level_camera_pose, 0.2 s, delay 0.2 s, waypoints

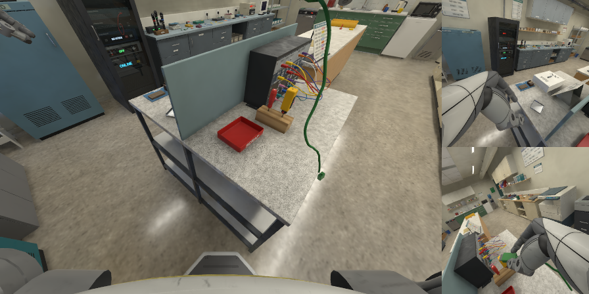R 157 5 342, 0 58 82, 100 0 0, 7, tips 15 30 135, 18 60 135, 7 48 68, -11 46 60. L -423 70 391, 53 76 37, 57 0 -82, 17, tips 15 -27 134, 16 -74 136, 7 -47 80, -11 -43 71. Base. Head 0 48. Camera 1412, 0 74 67, 100 0 0
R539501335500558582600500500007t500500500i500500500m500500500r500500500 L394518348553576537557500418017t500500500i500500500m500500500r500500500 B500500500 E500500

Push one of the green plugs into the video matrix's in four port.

R540499335500557582600500499000t504532489i505473486m500499500r500499501 L394518348554576536556499417018t500501500 E500499
